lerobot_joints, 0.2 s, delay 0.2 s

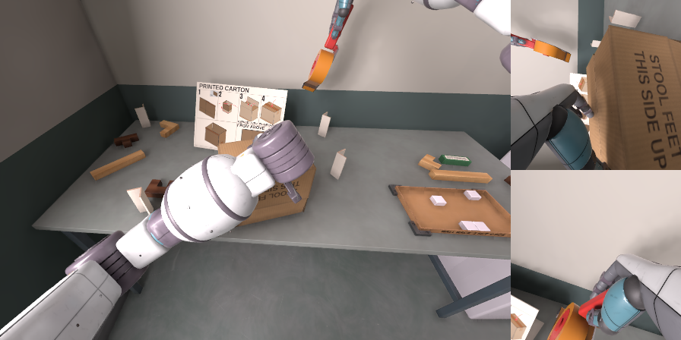R joints 131 36 -87 49 78 -71 35, 1008 -379 1285, 6 16 -99, 95 -32 1, 16, tips 22 40 153, 29 76 154, 6 76 154. L joints 75 12 -58 120 -7 -110 -2, 676 -39 1037, 47 60 -64, -79 61 -1, 68, tips 20 2 153, 21 -118 155, 9 -54 93. Torso joints 453. Base. Head -7 43. Camera 210 -9 1416, 73 -9 -68, -12 -99 0
{"right_j1.pos": 131.1, "right_j2.pos": 35.6, "right_j3.pos": -86.5, "right_j4.pos": 48.6, "right_j5.pos": 78.5, "right_j6.pos": -71.2, "right_j7.pos": 35.5, "right_grip.pos": 13, "right_thumb_x.pos": 22.0, "right_thumb_y.pos": 39.9, "right_thumb_z.pos": 152.9, "right_index_x.pos": 29.2, "right_index_y.pos": 75.8, "right_index_z.pos": 154.4, "right_middle_x.pos": 6.3, "right_middle_y.pos": 76.1, "right_middle_z.pos": 154.4, "left_j1.pos": 74.6, "left_j2.pos": 11.6, "left_j3.pos": -57.8, "left_j4.pos": 120.0, "left_j5.pos": -6.5, "left_j6.pos": -110.2, "left_j7.pos": -2.3, "left_grip.pos": 57, "left_thumb_x.pos": 19.7, "left_thumb_y.pos": 2.0, "left_thumb_z.pos": 152.9, "left_index_x.pos": 21.2, "left_index_y.pos": -118.3, "left_index_z.pos": 154.8, "left_middle_x.pos": 8.5, "left_middle_y.pos": -54.2, "left_middle_z.pos": 93.1, "t1.pos": 453.2, "forward.pos": 0.0, "left.pos": 0.0, "turn_left.pos": 0.0, "pan.pos": -6.9, "tilt.pos": 42.8}

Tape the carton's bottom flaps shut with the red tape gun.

{"right_j1.pos": 131.8, "right_j2.pos": 37.2, "right_j3.pos": -82.5, "right_j4.pos": 50.0, "right_j5.pos": 82.8, "right_j6.pos": -72.8, "right_j7.pos": 21.9, "right_grip.pos": 1, "right_thumb_x.pos": 26.4, "right_thumb_y.pos": 75.2, "right_thumb_z.pos": 138.0, "right_index_x.pos": 29.0, "right_index_y.pos": 52.6, "right_index_z.pos": 145.1, "right_middle_x.pos": 6.7, "right_middle_y.pos": 64.0, "right_middle_z.pos": 149.7, "left_j1.pos": 73.6, "left_j2.pos": 12.1, "left_j3.pos": -57.8, "left_j4.pos": 119.8, "left_j5.pos": -6.7, "left_j6.pos": -108.7, "left_j7.pos": -1.2, "left_grip.pos": 44, "left_thumb_x.pos": 39.7, "left_thumb_y.pos": -5.0, "left_thumb_z.pos": 153.9, "left_index_x.pos": 26.1, "left_index_y.pos": -118.2, "left_index_z.pos": 154.9, "left_middle_x.pos": 8.6, "left_middle_y.pos": -54.2, "left_middle_z.pos": 93.2, "t1.pos": 452.4, "forward.pos": 0.1, "left.pos": -0.1, "turn_left.pos": 0.0, "pan.pos": -6.9, "tilt.pos": 42.8}
